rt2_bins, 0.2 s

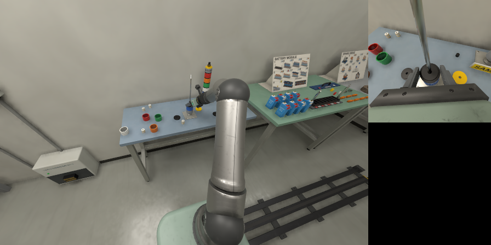R 743 -125 854, 70 33 -64, 42 -91 0, 52. Base. Camera 11 128 1395, 70 -20 -69, -27 -96 0

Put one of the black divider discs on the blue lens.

0 128 128 128 128 128 128 156 128 128 128
